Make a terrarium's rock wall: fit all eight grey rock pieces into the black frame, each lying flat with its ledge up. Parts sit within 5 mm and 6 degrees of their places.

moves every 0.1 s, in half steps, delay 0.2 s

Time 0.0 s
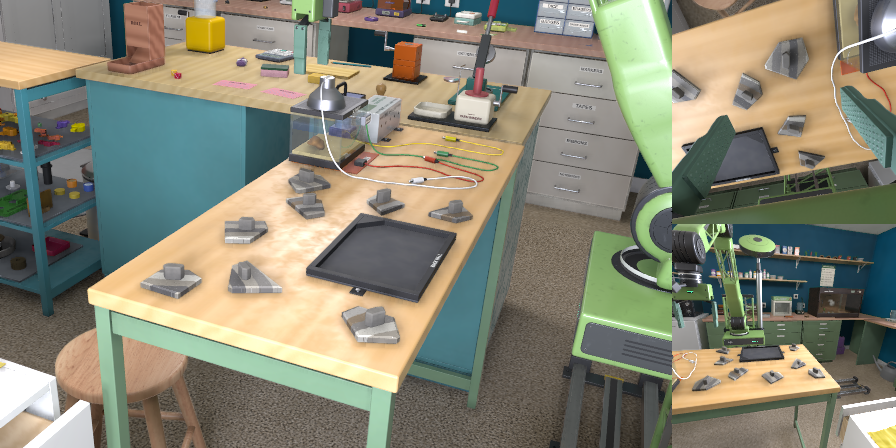C524 R490571609500600500537500593104e582453564

hold
B500498503
B500491509
B500482519
B500473529
B499464538
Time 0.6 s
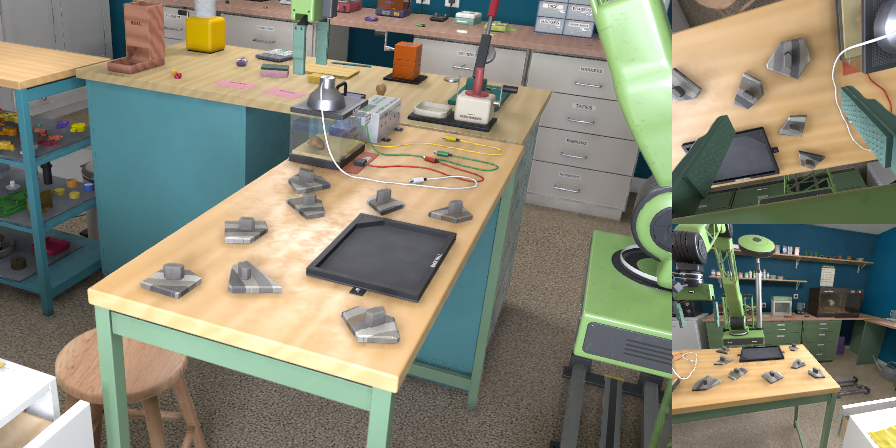C524 R490571608500600500536500593104e582453564

B497456546
B496449552
B494443558
B490439564
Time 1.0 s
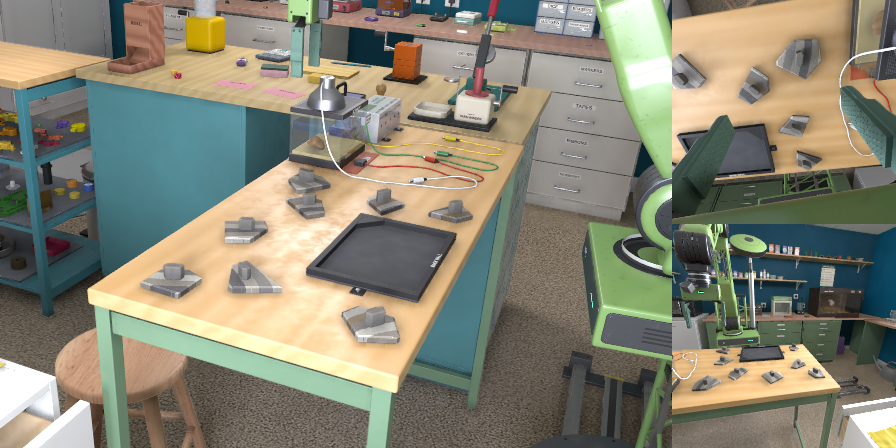C524 R487571601500600500524500597104e583453568

B486435568
B483434569
B479434570
B475436570
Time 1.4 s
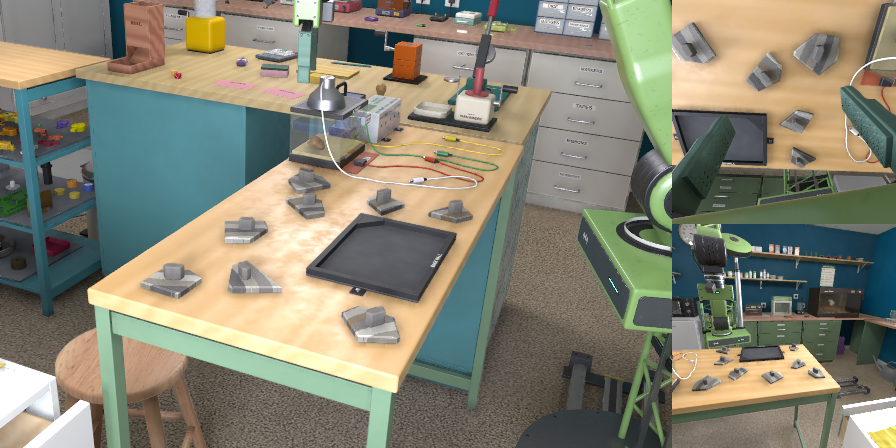C524 R489571590500600500505500600104e589453576

B473438568
B472443564
B471449560
B472456555
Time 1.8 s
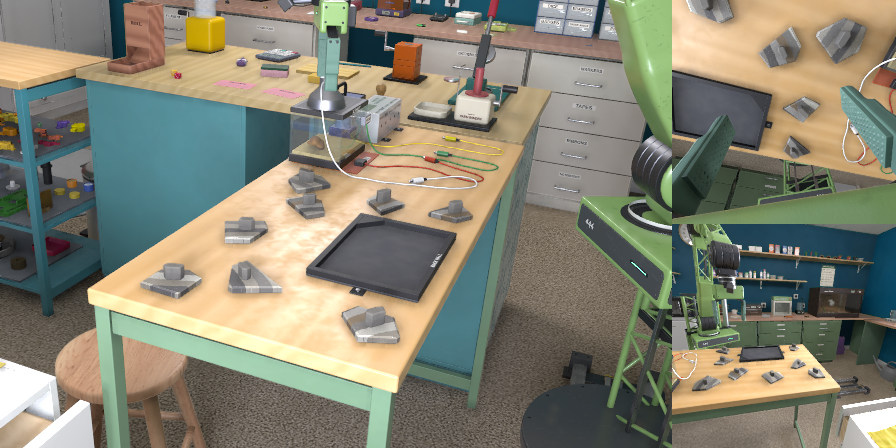C524 R500571577500600500484500599104e600453584

B474463548
B477470540
B482477532
B487485522
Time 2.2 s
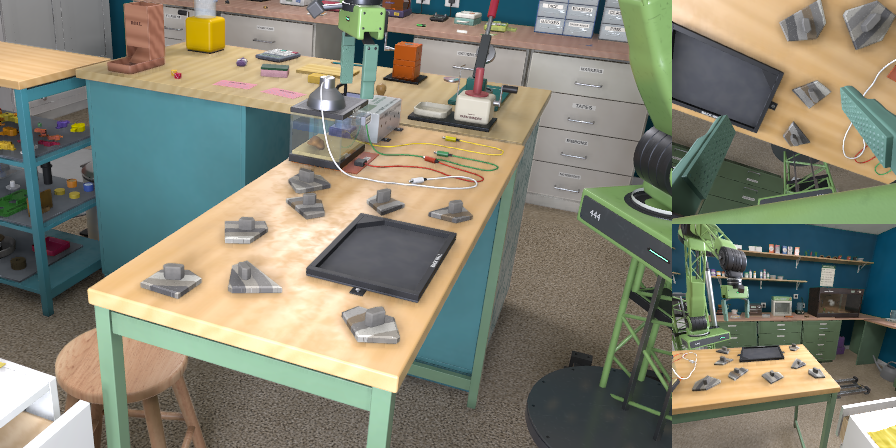C524 R513571567500600500469500595104e611453591

B492492513
hold
hold
hold
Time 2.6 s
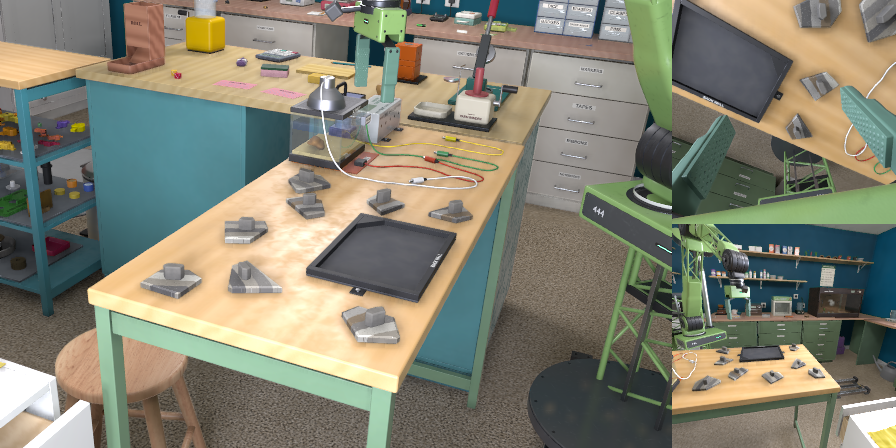C524 R519571563500600500463500593104e616453593

hold
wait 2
R497506502500500500460
R490516506500500500460
R474540515500500500460
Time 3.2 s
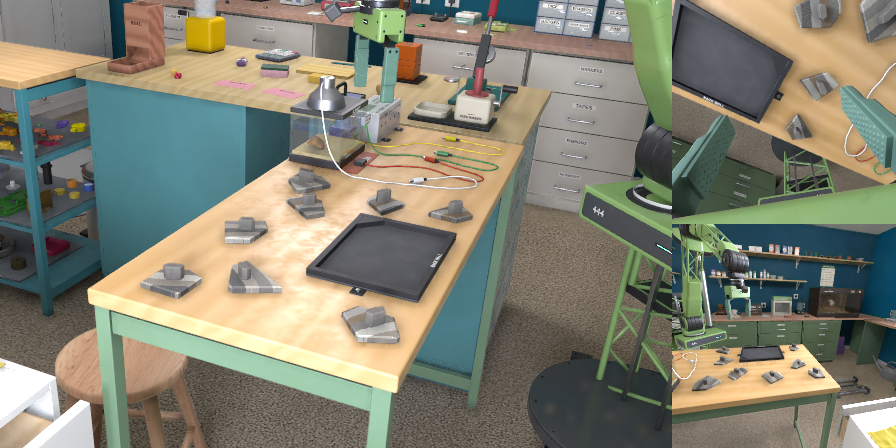C524 R519571563500600500463500593104e616453593

R461562525500500500460
R450584529500500500470
R448596530
R449604531
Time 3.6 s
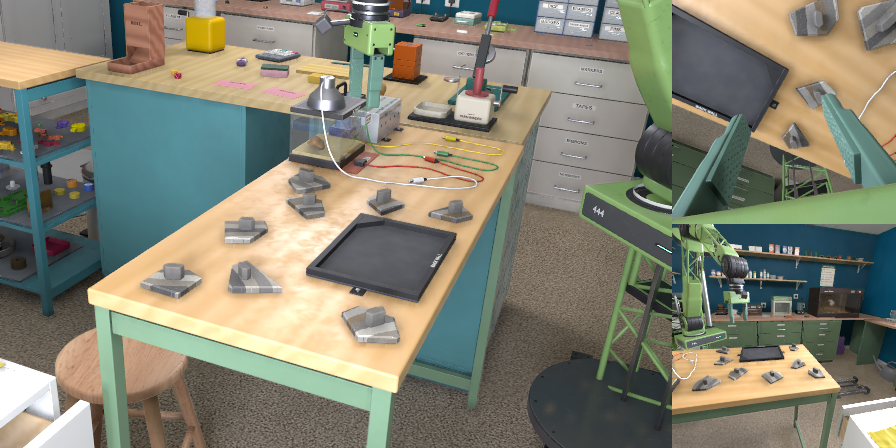C524 R514579566500600500463500593061e609456593

R451604531
R451604528
R453604527
R461594525
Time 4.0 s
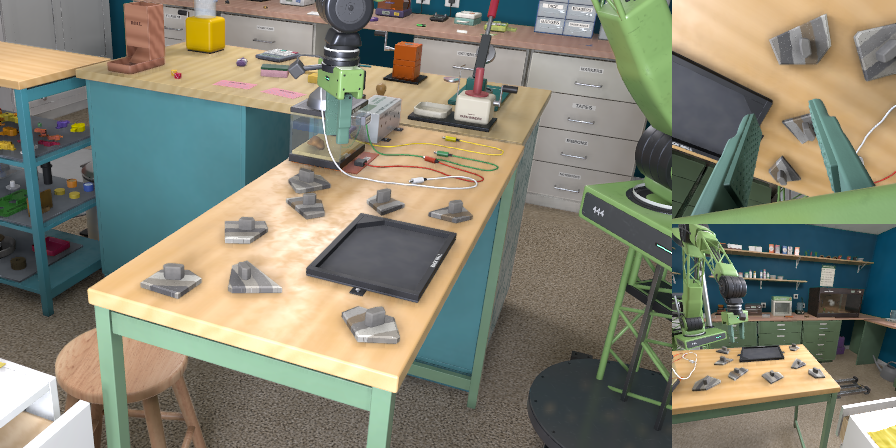C524 R503601573500600500463500593046e592467593

R470578520
R480550514
R490528506
hold
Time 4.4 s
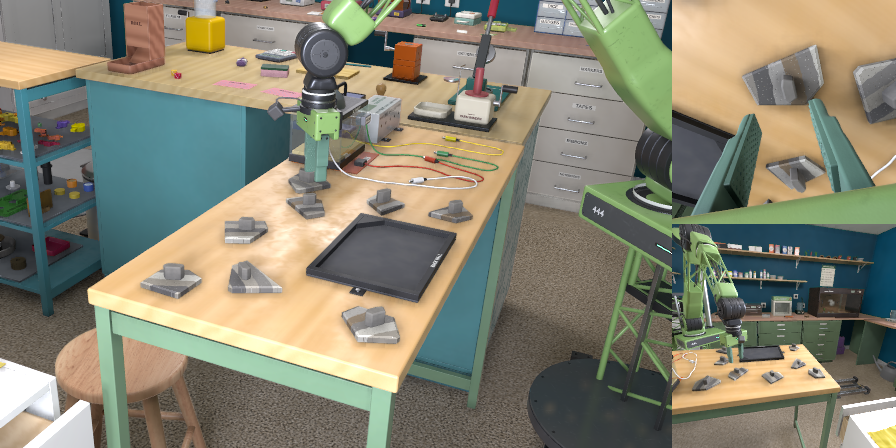C524 R494621578500600500463500593046e577479594

hold
R500500500
hold
R500502500
R499514498
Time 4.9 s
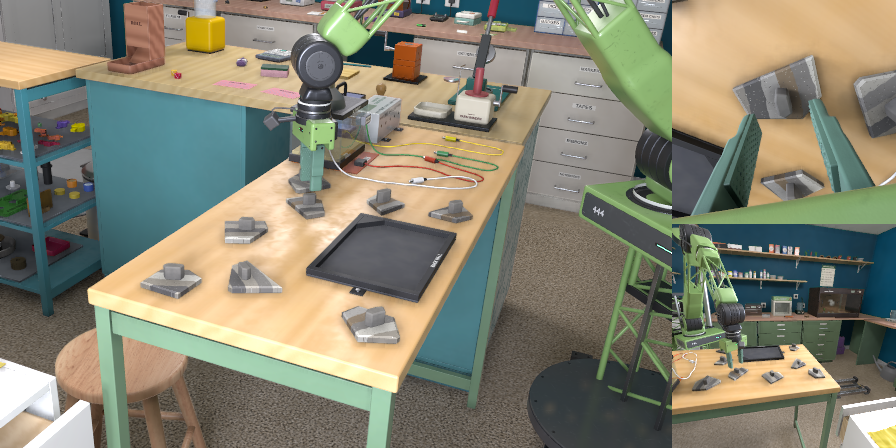C524 R493625579500600500463500593046e575481594

R499528498
R500538500
R500534500
R498526501
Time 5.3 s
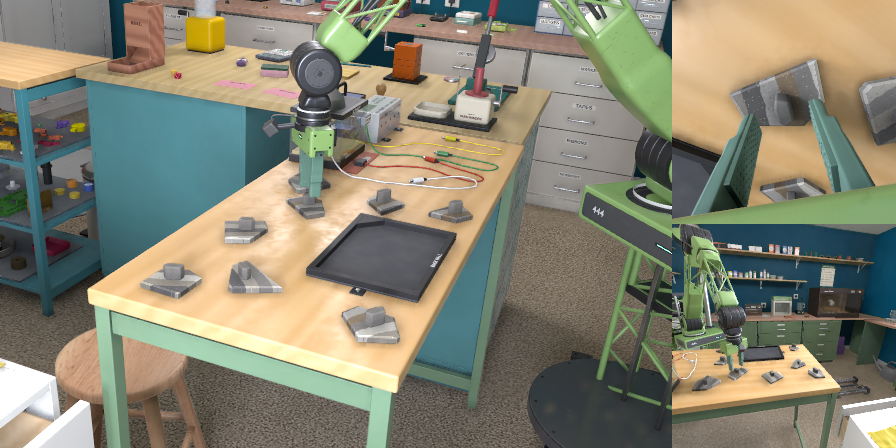C524 R493629579500600500463500593046e573482594

R500516500
R500506500
hold
hold
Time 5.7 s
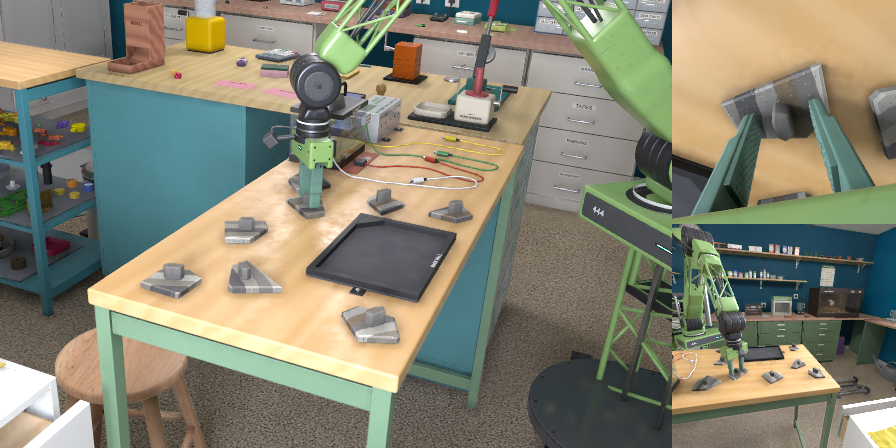C524 R493634579500600500463500593046e570485593

hold
R500500500499500498463
R500500500
R500500500500500500500
hold
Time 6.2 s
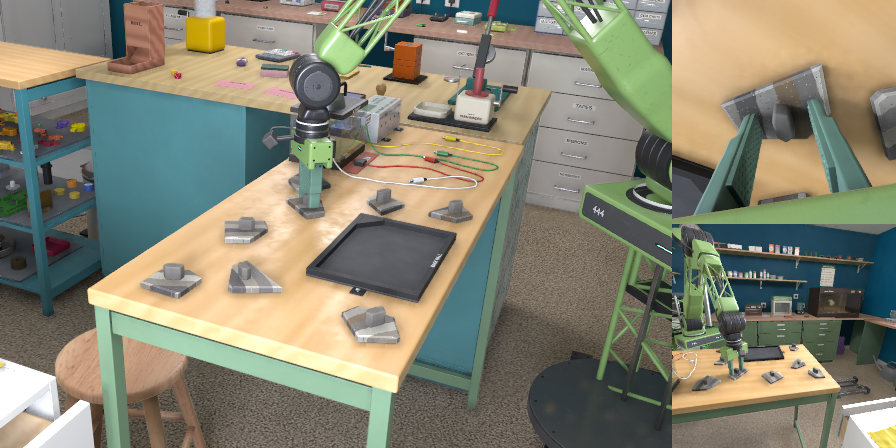C524 R493634579500600500463501593039e570486593

hold
hold
R500496500
R500482500500500500494
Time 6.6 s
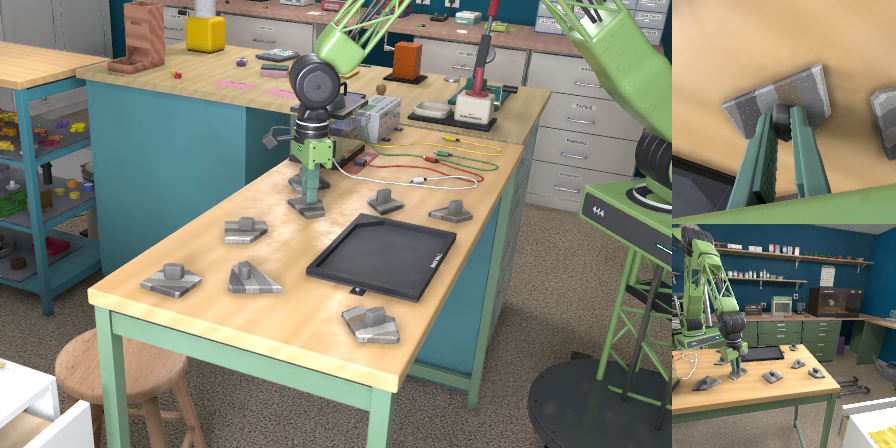C524 R493634579500600500463500593014e570486593

R502466499
R505448493500498500500
R510440478500494500500
R526448448500484500500
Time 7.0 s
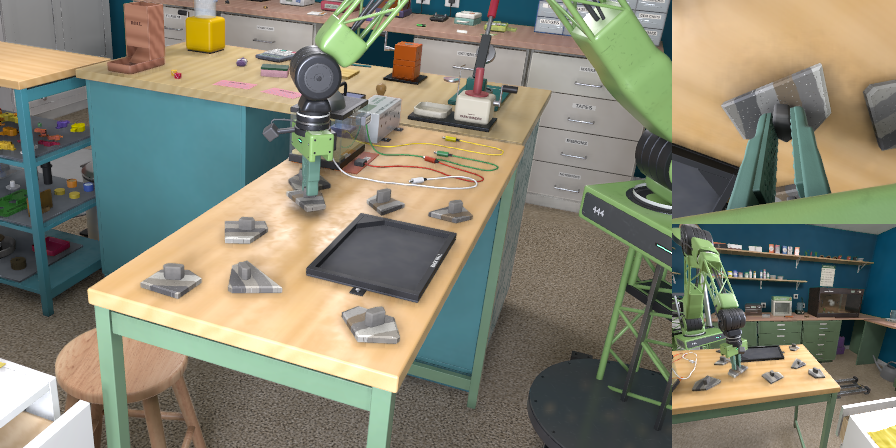C524 R493629579500600500463500593014e572484594

R539468420500476500500
R552486394502468499500
R561494380500464500500
R563500372499462498500
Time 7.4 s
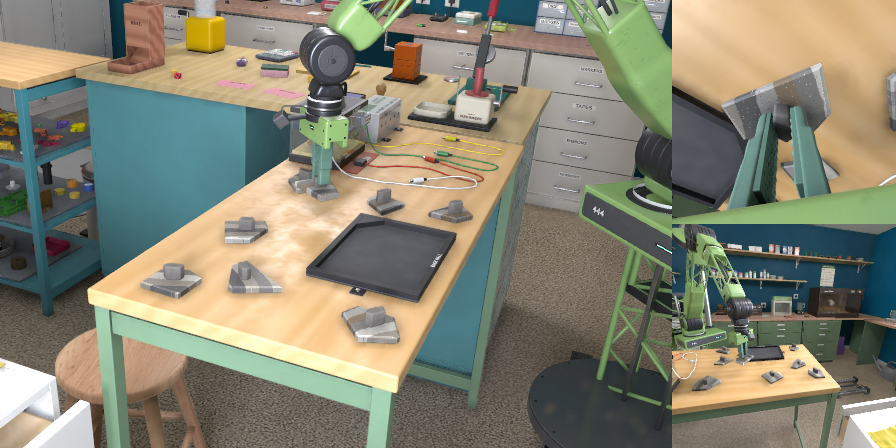C524 R499619566500600500451500587014e580477589

R562500375499462498500
R561500373500462500500
R564498374500464500500
R561500377499466498500
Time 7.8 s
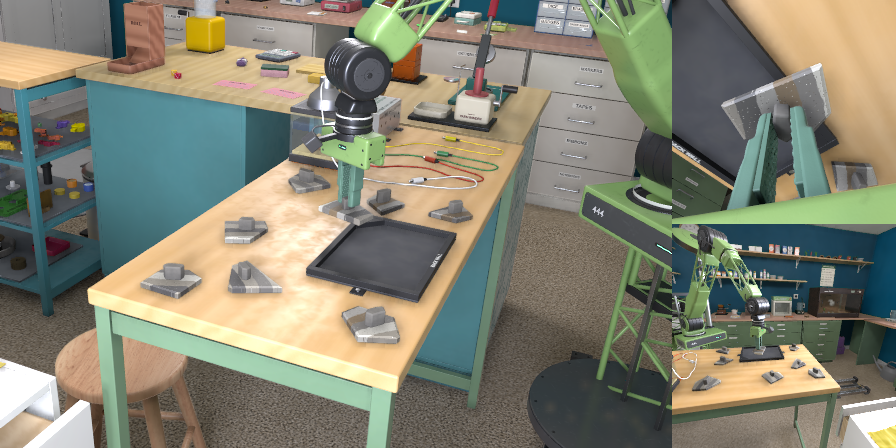C524 R512619538500600501428500570014e587475573

R556500385499472498500
R543506411498482501500
R530514439498490501500
R515528470
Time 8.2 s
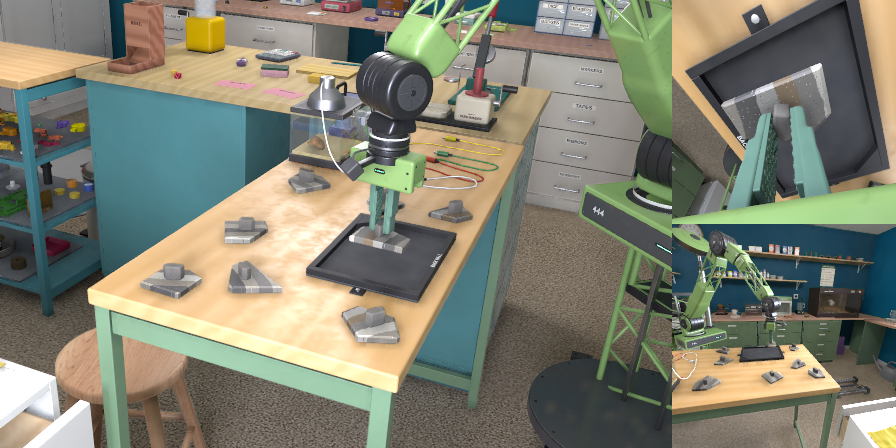C524 R525619513500600501414500552014e594476558

R505538488
R502536499
R500524500
R500512500
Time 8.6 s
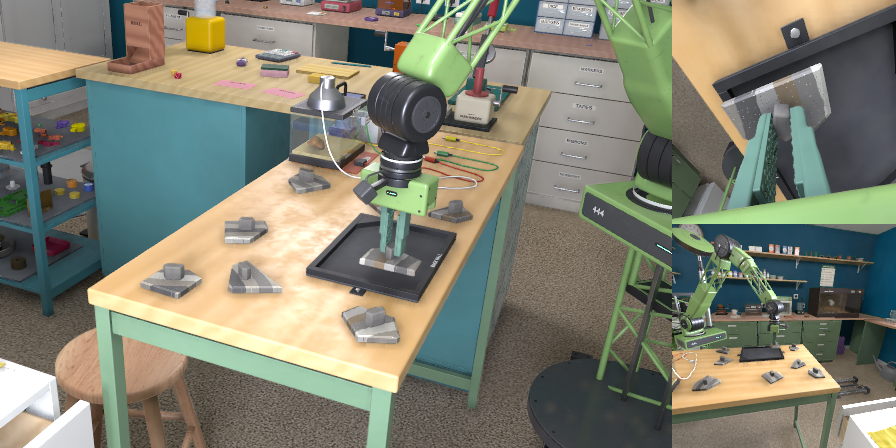C524 R528626507500600500413500549014e595479552

hold
hold
hold
R500502500
R500506500
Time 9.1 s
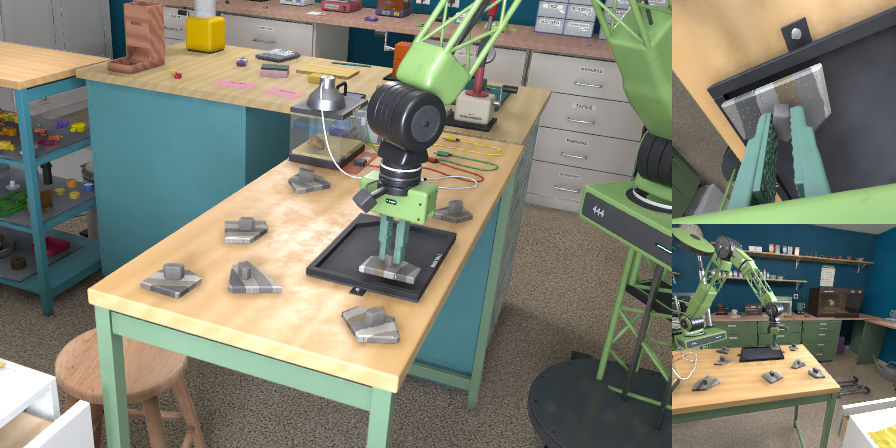C524 R528628507500600500413500549014e593480551

R500508500
R500510500500502500500
R500510500
R499512498
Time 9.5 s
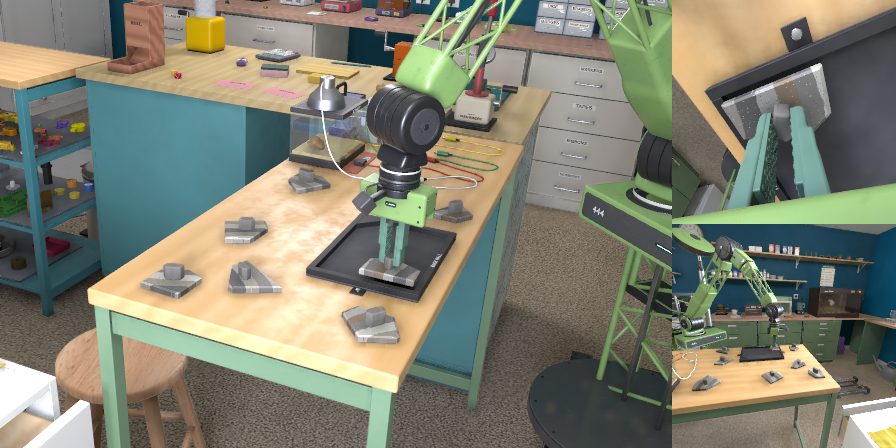C524 R528629507500600500413500549014e593481550

R501510497
R502510496
R502508496
R501506497
